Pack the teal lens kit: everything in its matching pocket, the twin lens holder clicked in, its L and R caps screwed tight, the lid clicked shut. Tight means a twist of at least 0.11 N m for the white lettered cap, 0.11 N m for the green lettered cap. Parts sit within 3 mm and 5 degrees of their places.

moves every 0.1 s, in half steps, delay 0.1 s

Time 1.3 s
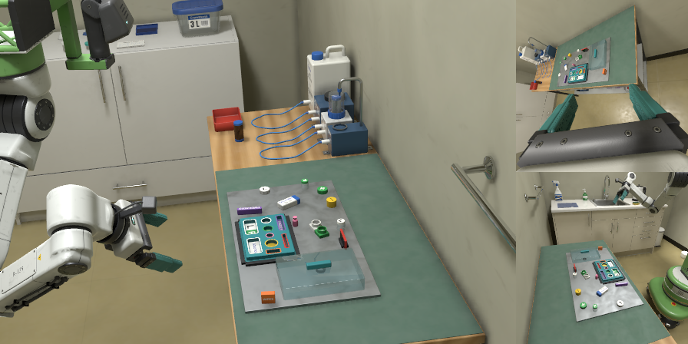C528 R451685531554566553531542415094e359699519

hold
B503503504
B510511515
B519522529
B526531541
B530537548
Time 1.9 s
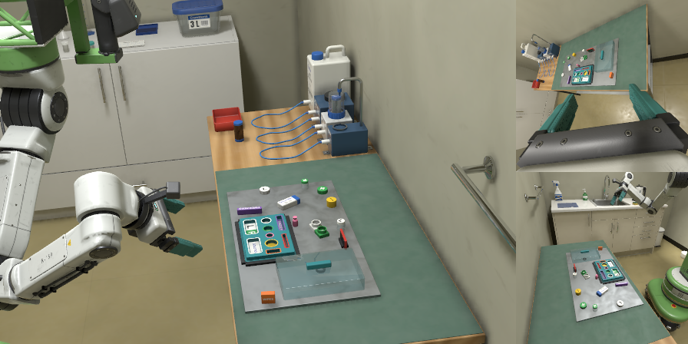C528 R465685551550566557538542418094e374699532

B531539551
B530537549
B526532542
B520523530
B511512516
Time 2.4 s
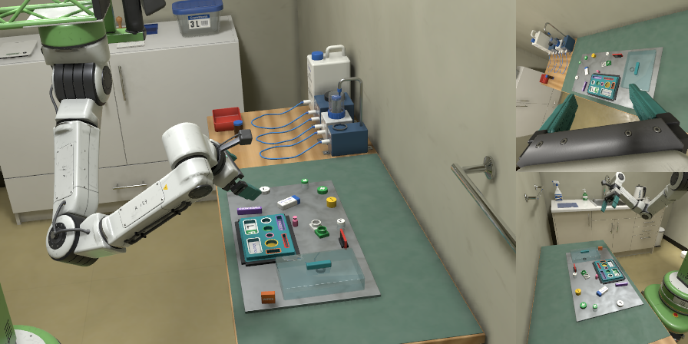C528 R487685597540566564551542425094e400699563

hold
hold
hold
hold
hold
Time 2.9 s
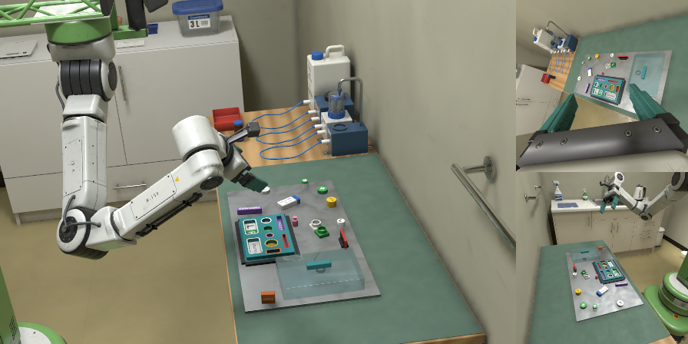C528 R488685599539566564551542425094e402699565

hold
R500504500
R500518500e500518500
R500536500e500536500
R500548500e499548502
R500550500e498548504
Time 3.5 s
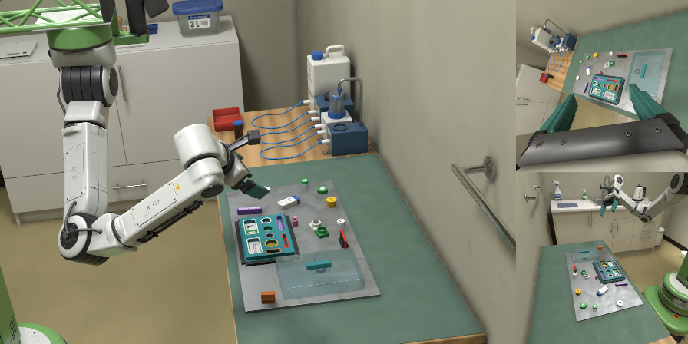C528 R488692599539566564551542425094e401705565

R500548500e499546502
R500544500e500544500
R500542500e500542500
R500532500e502536496
R498518499e504522493
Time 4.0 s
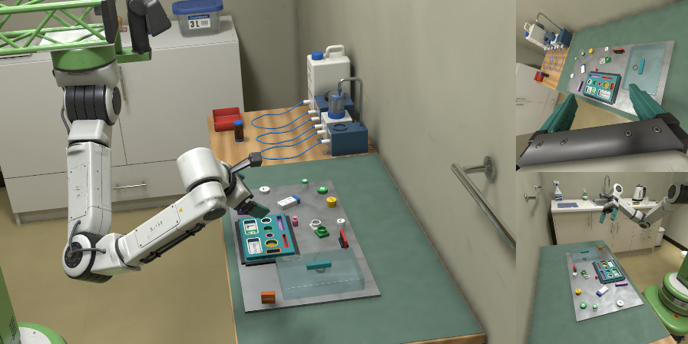C528 R488703599539566564551542425094e401717565

R498504499
hold
hold
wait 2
R501500503
R504504509498500504500
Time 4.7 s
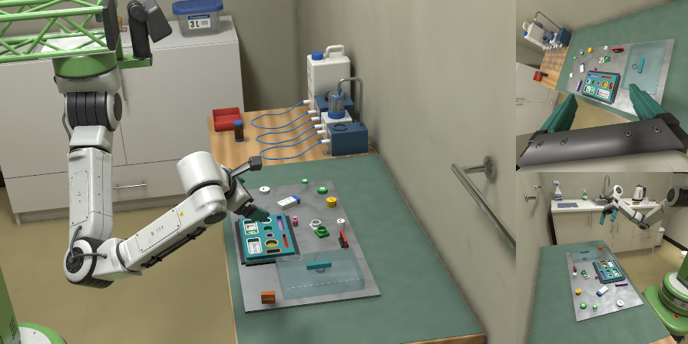C528 R488704598539566564551542425094e401718565

R511512517497502510500
R516518526496502516500
R519524537494504520500
R523532546490506524500
R526538554486508527500e546472486
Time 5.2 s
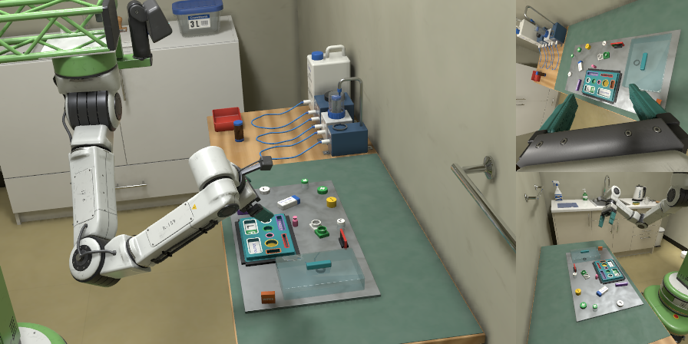C528 R492708605532573561544545423094e408714563

R525544560485510528500e553466485
R522550566481512528500e561464487
R522554570476514528500e572462493
R519558571473516526500e580456499
R515560571470520523500e584454504
